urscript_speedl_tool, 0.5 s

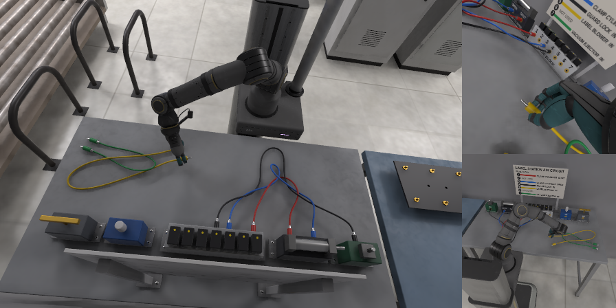R -96 788 448, 11 99 3, 23 0 -97, 11, tips 13 29 104, 20 52 105, 5 53 105. Base. Camera 825, 9 85 52, 99 -11 0

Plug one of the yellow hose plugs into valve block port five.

speedl(in_tool([0.037, 0.094, 0.002, -0.09, 0.01, 0.68]), a=5)
rq_move(255)
set_thumb([0.000, 0.000, 0.000])
set_index([0.000, 0.000, 0.000])
set_middle([0.000, 0.000, 0.000])
set_base([0.000, 0.000, 0.000])
